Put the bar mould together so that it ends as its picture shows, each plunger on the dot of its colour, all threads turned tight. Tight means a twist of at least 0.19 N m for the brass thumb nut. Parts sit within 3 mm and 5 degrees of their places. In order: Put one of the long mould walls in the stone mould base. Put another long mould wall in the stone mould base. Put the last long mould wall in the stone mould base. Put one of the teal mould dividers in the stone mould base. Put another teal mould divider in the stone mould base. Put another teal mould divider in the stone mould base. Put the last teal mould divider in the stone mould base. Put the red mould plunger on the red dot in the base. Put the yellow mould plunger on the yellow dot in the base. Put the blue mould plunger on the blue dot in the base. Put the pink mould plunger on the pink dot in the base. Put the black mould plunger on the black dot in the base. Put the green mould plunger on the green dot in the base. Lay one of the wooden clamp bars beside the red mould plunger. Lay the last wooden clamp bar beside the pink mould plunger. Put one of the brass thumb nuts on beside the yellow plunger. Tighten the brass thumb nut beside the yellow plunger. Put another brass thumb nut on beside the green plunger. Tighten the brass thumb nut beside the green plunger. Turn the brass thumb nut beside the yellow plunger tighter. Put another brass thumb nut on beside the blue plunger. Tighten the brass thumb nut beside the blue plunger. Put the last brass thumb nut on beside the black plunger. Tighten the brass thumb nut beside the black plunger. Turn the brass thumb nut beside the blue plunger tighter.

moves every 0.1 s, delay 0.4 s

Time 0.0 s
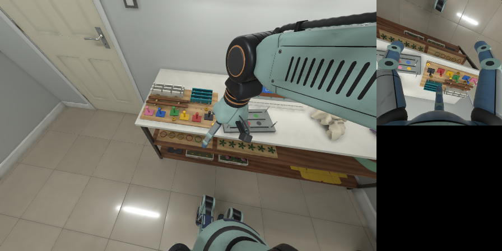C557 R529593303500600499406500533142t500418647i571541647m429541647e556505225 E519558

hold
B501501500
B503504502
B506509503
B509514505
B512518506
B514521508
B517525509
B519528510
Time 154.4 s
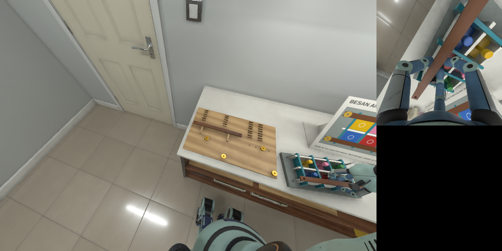C557 R659645272499600500515500599021t500478647i514510646m487510646e599525247 E519558

R501503500
R500503500
R499503500
R500502500
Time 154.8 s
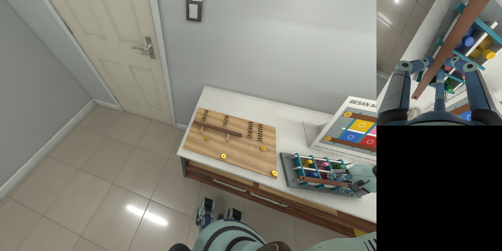C557 R660646272498600500515501599021t500478647i514510646m487510646e601526248 E519558

R500502500
hold
hold
hold
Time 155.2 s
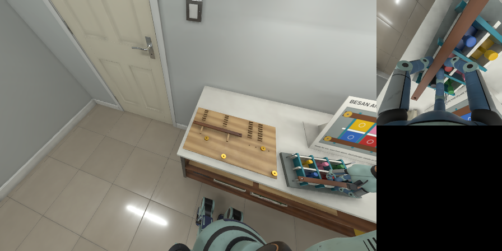C557 R660647272498600499515501599021t500478647i514510646m487510646e601527248 E519558

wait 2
R500502500500500501500
R501504500
R501504500500500501500
R500504500
R499503500
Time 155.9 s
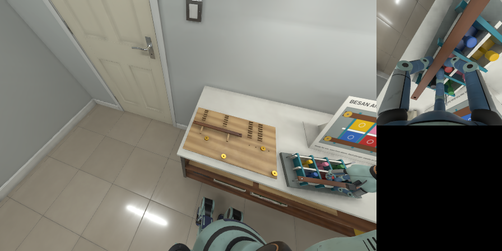C557 R660648272498600500515501599021t500478647i514510646m487510646e602527248 E519558

R499503500
R500503500
hold
R500501500
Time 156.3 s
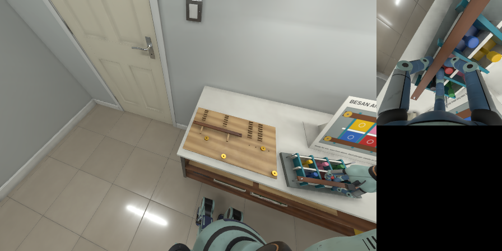C557 R660650272497600499515501599021t500478647i514510646m487510646e603528249 E519558

hold
hold
R501499500
hold
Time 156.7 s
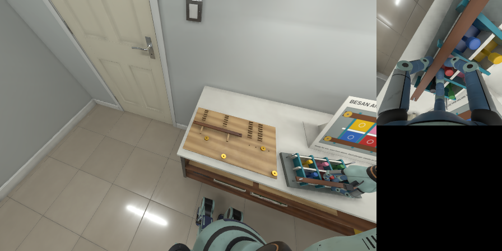C557 R660651272497600499515501599021t500478647i514510646m487510646e603529249 E519558

R501499499
R501500499
R500500500
R499500501
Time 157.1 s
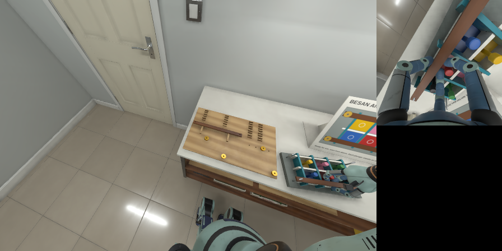C557 R660650272497600499515501599021t500478647i514510646m487510646e603529249 E519558

R499500501
R499501500
R499501499
R500500498
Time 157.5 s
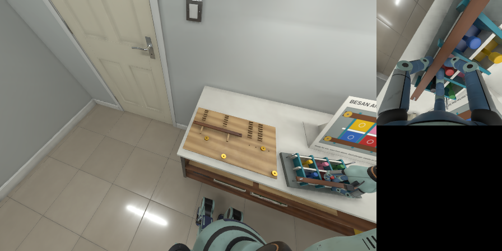C557 R660650272497600499515501599021t500478647i514510646m488510646e603529249 E519558

R502500499
R502500500
hold
R499500501
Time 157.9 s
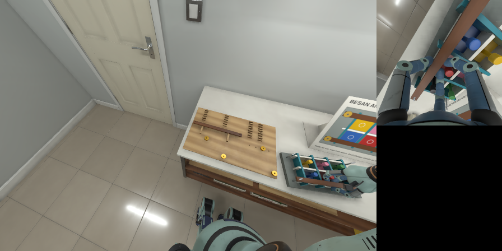C557 R660651272497600499515501599021t500478647i514510646m488510646e603529249 E519558

hold
hold
hold
R500501500t500503499i499498499m501498499
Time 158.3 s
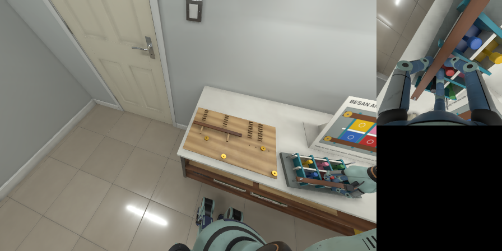C557 R660651272497600500515501599021t500478647i514510646m488510646e603529249 E519558

R500503500t500501500i499500500m501500500
R500502500t500498500i502501500m498501500
R500500500t500496500i504502500m496502500
R500497500t500493499i509504500m490504500
R500494500i508503501m490503501
R498484501500501500500t500498500
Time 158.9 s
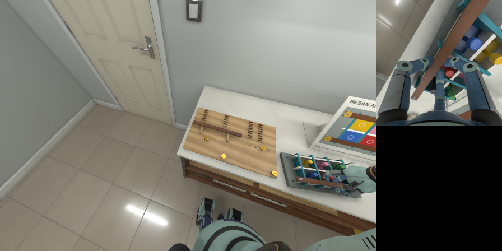C557 R660651272497600499515501599022t500477647i514511646m488511646e604529249 E519558

R494473504t500501500i503500501
R479469514500501500500i502500500
R464473525500502500500m499500500
R453483534500502500500
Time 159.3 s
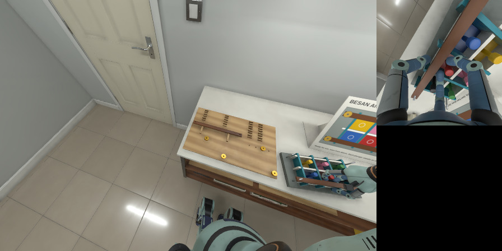C557 R660649272497600499515501599038t500471647i522514646m478514646e602527248 E519558

R448494536500502500500
R446500538500503500500
R446500537500503500500
R446500538501503500500
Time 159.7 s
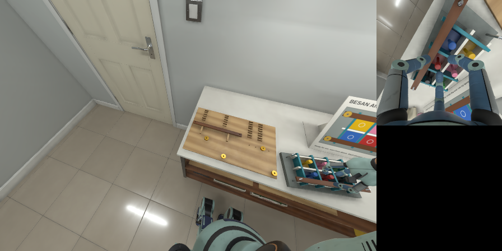C557 R649638279497600500517501598040t500472647i524514646m476514646e589520248 E519558

R447500537501502501500
R445501537501503501500
R446501537
R446500538501503500500
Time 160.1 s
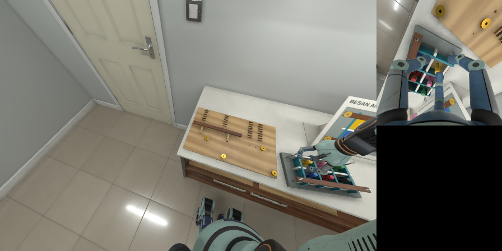C557 R626637295499600499521501598040t500472647i524514646m476514646e578517251 E519558

R446500538
R447500537501503501500
R447501537501503501500
R446501538500503501500
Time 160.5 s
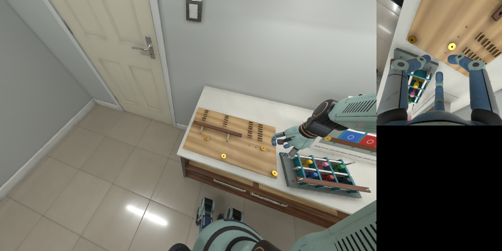C557 R602637310499600499525501597040t500472647i524514646m476514646e570516255 E519558

R447500537500502501500
R447500537501502501500
R446502537501503500500
R448509536501503500500
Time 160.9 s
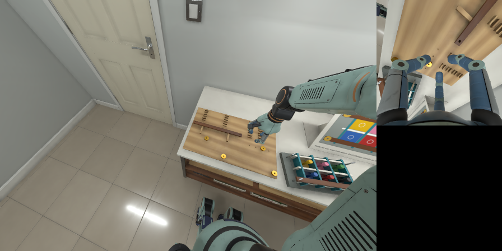C557 R579637326500600500529500596040t500472647i524514646m476514646e563519263 E519558

R453517533501502501500
R469528522
R484536511
R495531504501501500500
